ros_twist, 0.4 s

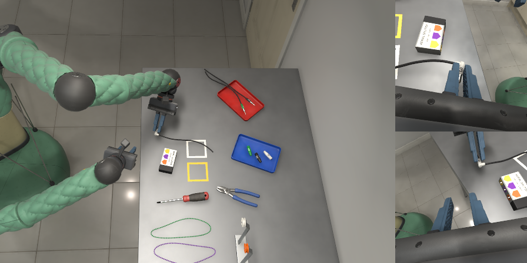R 649 404 116, -44 63 -64, 82 57 0, 30. L 616 560 61, 45 -63 -63, -82 -58 -1, 9. Camera 1290 105 1505, -34 35 -87, 62 78 7

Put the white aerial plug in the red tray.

right_twist: {linear: {x: 0.000, y: 0.000, z: 0.000}, angular: {x: 0.00, y: 0.00, z: 0.00}}
right_gripper: {position: 0.030}
left_twist: {linear: {x: 0.010, y: 0.106, z: 0.178}, angular: {x: -0.01, y: 0.00, z: 0.19}}
left_gripper: {position: 0.000}
